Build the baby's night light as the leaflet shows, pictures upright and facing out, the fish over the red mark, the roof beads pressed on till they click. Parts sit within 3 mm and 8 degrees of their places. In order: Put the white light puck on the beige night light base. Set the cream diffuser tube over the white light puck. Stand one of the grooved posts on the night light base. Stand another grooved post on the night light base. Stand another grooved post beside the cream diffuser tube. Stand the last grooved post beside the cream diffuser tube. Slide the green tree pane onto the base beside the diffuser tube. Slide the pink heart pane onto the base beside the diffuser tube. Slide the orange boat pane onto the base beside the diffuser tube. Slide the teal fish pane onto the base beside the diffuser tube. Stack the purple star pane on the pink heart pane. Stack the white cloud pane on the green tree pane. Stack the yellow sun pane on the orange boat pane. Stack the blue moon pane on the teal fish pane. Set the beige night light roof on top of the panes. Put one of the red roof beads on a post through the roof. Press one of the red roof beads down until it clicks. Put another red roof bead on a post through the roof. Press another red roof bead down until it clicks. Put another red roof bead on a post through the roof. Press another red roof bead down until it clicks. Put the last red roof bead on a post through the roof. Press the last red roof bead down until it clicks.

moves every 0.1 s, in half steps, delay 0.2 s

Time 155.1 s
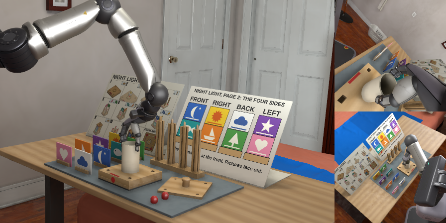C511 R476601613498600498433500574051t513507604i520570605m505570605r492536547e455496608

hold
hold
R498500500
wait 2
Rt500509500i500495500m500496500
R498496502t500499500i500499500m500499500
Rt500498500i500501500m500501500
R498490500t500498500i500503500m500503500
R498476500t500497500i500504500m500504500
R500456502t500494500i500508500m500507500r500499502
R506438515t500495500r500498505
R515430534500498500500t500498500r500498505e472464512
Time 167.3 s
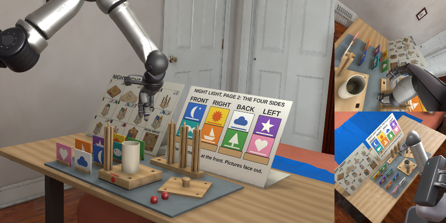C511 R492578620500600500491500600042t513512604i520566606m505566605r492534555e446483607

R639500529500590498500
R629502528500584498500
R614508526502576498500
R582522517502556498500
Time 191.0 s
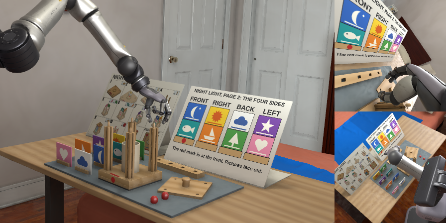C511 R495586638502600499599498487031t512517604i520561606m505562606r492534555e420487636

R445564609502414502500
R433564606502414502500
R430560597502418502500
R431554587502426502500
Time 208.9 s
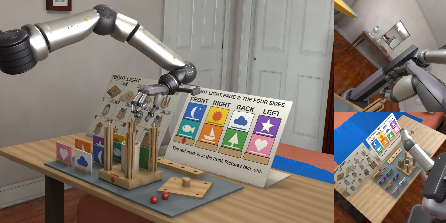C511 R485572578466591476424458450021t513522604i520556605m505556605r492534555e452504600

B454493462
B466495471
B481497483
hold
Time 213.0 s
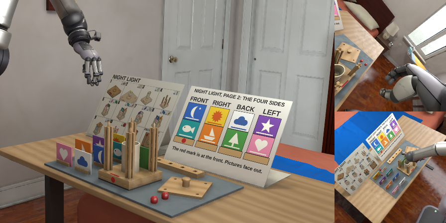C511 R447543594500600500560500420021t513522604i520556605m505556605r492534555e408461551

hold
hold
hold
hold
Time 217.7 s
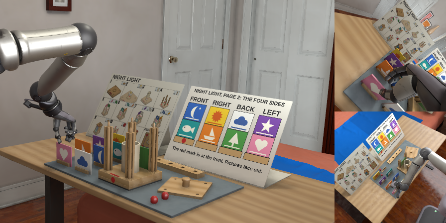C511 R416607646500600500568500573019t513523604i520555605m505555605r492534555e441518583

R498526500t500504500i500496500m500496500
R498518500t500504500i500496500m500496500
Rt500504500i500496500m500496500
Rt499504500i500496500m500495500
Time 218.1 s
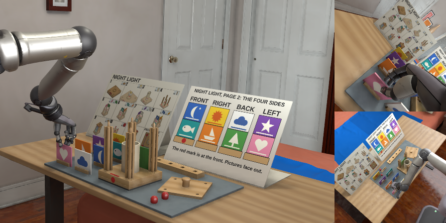C511 R416611646499600500568501573008t513529604i520550605m505550605r492534555e441520584

Rt499504500i500496500m500495500
Rt500504500i500495500m500495500
Rt500499500i500495500m500501500
Rt501505498i499499499m500498499
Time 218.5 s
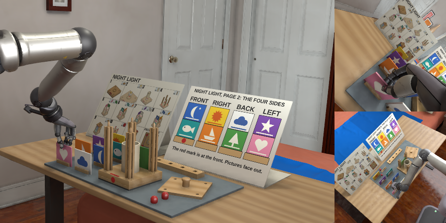C511 R416611646499600500568501573002t512532605i520546605m505546606r492534555e441521584

Rt501509497i499499499m500497498r500500498
Rt501510497
Ri499497498m500496498r500500498
R498488500i499496498r500500498
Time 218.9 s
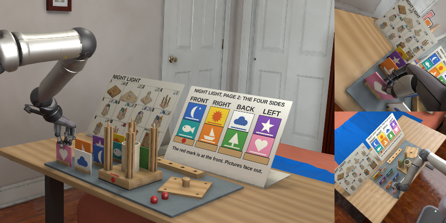C511 R416611646499600500568501573001t513532604i520546606m505545605r492534554e441521584

R498470500t500507498r500500498
R500446500r500500498
R502422498500502498500
R509398495500510498500r500500498e512442471
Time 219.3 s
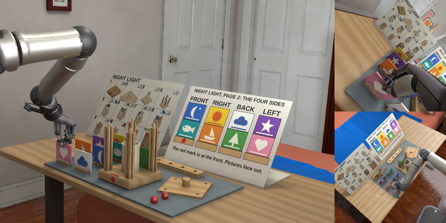C511 R416608646499600500568501574000t513533605i520546605m506545605r492534551e441518584

R522374489500522500500
R539364477500538500500
R561362466500556500500r499501499
R578376458500572500500e514442445
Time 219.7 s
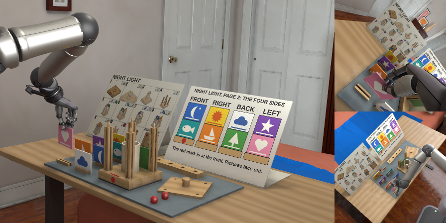C511 R420590645500600500575500566000t513533605i520546605m506545605r492534549e443507578

R591396452500584500500e513458451
R598418449498590500500e512472459
R600436447498592500500e511482467
R602446447498594500500e510488473
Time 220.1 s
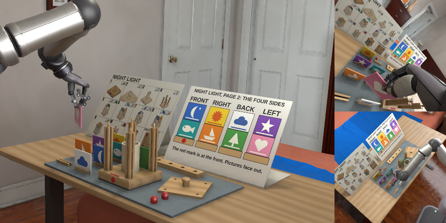C511 R434571638500600501596500529000t513533605i520546605m506545605r491535549e446499569

R602452447500594500500e509494477
R602454447500594500500e509498481
R600456447500592498500
R591464452498586498500e499490494
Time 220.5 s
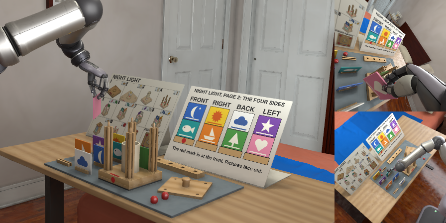C511 R451563629499600501597501477000t513533605i520546605m506545605r491535549e448498565

R580478459498576498500e494488501
R559498470498556500500e491490509
R533522482e492496511
R513530492500514498500
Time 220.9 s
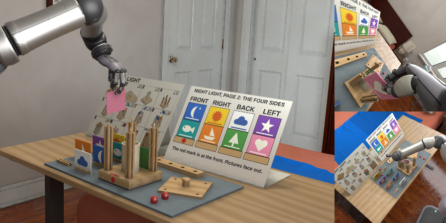C511 R464559623500600500580501440000t513533605i520546605m506545605r491535549e448496564

R503522496500504498500
hold
R496502499
hold
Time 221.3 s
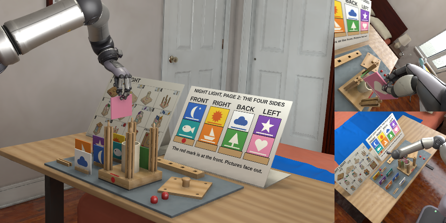C511 R467563621500600500574500432000t513533605i520546605m506545605r491535549e447496565

hold
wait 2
R493510495509498493500
R489522492516498486500i499497499r500500499
R489528490518498484500
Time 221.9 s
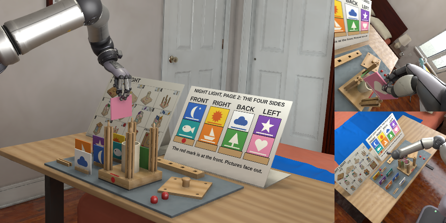C511 R467563621500600501574500432000t513533605i520546605m506545605r491535549e447496565

R489524490516498486500
R487516490509500493500
R487508490500500500500
R491502495491500509500
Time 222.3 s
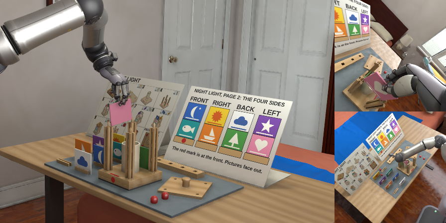C511 R466568620509599511575501433000t513533605i520546605m506545605r491535548e448496562

R496500499486500514500
R503504506484500516500
R507508509484500514500
R509512511
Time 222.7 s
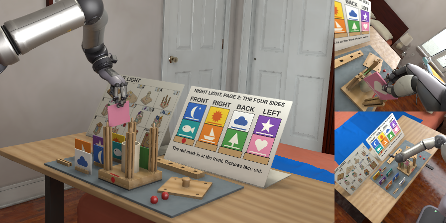C511 R465569619502600504574501433000t513533605i520546605m506545605r491535548e448497564

R507516511493500505500
R505512509
hold
hold
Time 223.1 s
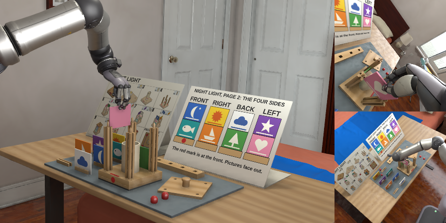C511 R467571621498600499574501433000t513533605i520546605m506545605r491535548e447499567

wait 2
R498516500500498500500e504512503
R498534500500496500500e506520503
R498554500498496498500e504528513
R496564501495498493500e499532524
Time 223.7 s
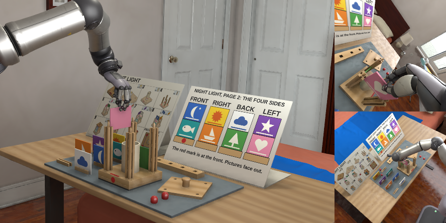C511 R467573621498600499575501434000t513533605i520546605m506545605r491535548e447501568

R494566503488498484500e488536543
R491566505481498477500
R491562505476500472500
R491558505474500470500
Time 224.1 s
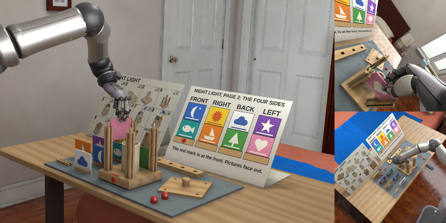C511 R467583621503600495576495435000t513533605i520546605m506545605r491535548e446506574

R494560503474500470500
R494560503476500470500
R494560503483498477500
R494554501
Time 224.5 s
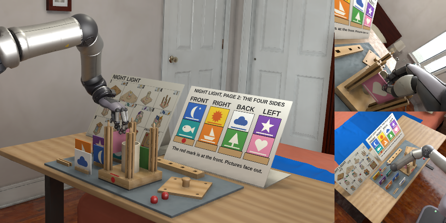C511 R467594622519596481573473437000t513533605i520546605m506546605r491535548e439516585

R496542499
R496530499498500498500e497532504
R498516500e500522502
hold
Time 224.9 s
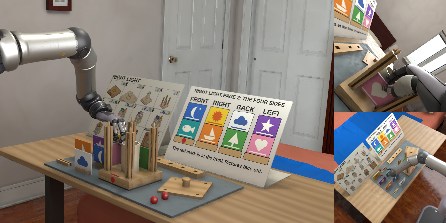C511 R466602622526593475571464439000t513533605i520546605m506546605r491535548e436523589

hold
hold
hold
R498496498t500504499i500498500m499497499
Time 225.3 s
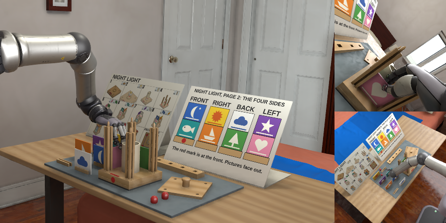C511 R466604622527593475571463439000t513533605i520546605m506546605r491535548e436524589

R498494498t499500500i500499500m500499500
R496494499t500498500i500501500m500501500
R494494501t500497500i500503500m500503500
R494494503t500496500i500504500m500504500
R494490503t500493500i500508500m500508500r500499502
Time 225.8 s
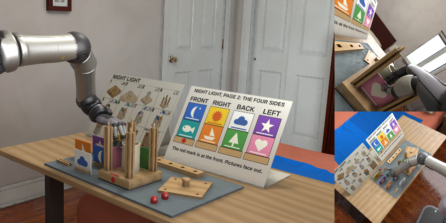C511 R466603622527593475571463439003t512531605i520547606m506547606r491535548e436524589

R495478503t500493500m500508500r500499504
R496462501r500499505
R498438500500498500500r500500505
R496418499502492502500
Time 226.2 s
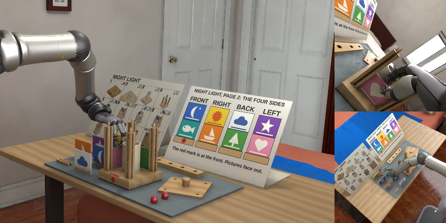C511 R466601623527593475571463439019t512524605i520555606m506556606r491534552e436522589

R494404501505470507500e522410459
R487402508509446511500e527396439
R475416519510426516500m500499499r500499501e523402435
R461442533510416517500e516422440
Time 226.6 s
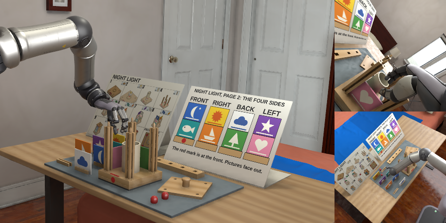C511 R465589623527594479576466445021t512523605i520556606m506557606r491534555e437513586

R444482553507412519500e509456463
R430518569503412521500e504486486
R420550584501412520500e499512510
R413572593499414522500e494532527
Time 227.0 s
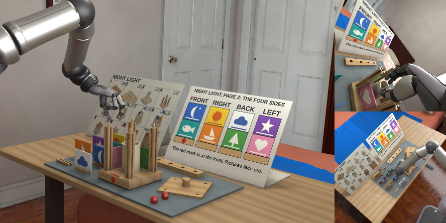C511 R459581629523597496596476485020t512523605i520556606m506556605r491533556e441499576

R410582599497414522500e489546539
R408586598495414522500e486554542
R412582595493418519500e482558544
R419576588494424517500e482560540
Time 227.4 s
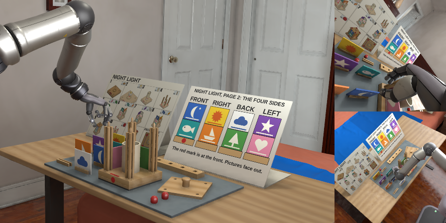C511 R445592645511599503594488533020t512523605i520556606m506556605r491533556e440503580

R436562572494440513500
R452546552497456510500
R472526530497474506500
hold
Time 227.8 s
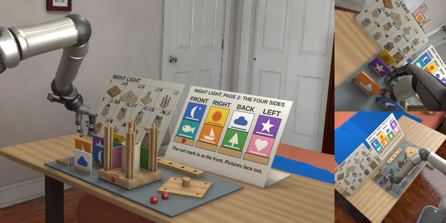C511 R432605659501600500572499570020t512523605i520556606m506556605r491533556e436513587

hold
hold
hold
R498510500t500505500i500494500m500496500
R498520500502502498500t500506500i500493500m500495500
